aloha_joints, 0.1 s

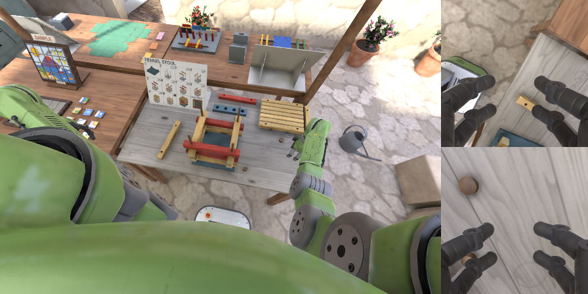R joints 15 14 24 48 148 103 -26, 541 -317 92, 0 0 -100, -94 35 0, 42, tips 19 -29 147, 18 29 146, -18 29 147, -18 -29 146. L joints 65 -7 84 36 120 147 -97, 270 604 339, 0 1 -100, 89 46 1, 41, tips 19 28 146, 18 -29 147, -18 -29 146, -18 29 146. Torso joints 829. Base. Camera 92 13 915, 43 9 -90, 20 -98 0
[1.132, -0.127, 1.466, 0.630, 2.102, 2.565, -1.692, 0.33, 0.019, 0.028, 0.146, 0.018, -0.029, 0.147, -0.018, -0.029, 0.146, -0.018, 0.029, 0.146, 0.257, 0.248, 0.416, 0.834, 2.582, 1.803, -0.459, 0.33, 0.019, -0.029, 0.147, 0.018, 0.029, 0.146, -0.018, 0.029, 0.147, -0.018, -0.029, 0.146, 0.829, 0.000, 0.000, 0.000]

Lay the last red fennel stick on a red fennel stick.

[1.126, -0.120, 1.456, 0.630, 2.103, 2.561, -1.684, 0.33, 0.019, 0.029, 0.146, 0.018, -0.029, 0.147, -0.018, -0.029, 0.146, -0.018, 0.028, 0.146, 0.254, 0.264, 0.405, 0.820, 2.584, 1.795, -0.452, 0.33, 0.019, -0.029, 0.147, 0.018, 0.029, 0.146, -0.018, 0.029, 0.147, -0.018, -0.029, 0.147, 0.829, 0.013, 0.005, 0.014]
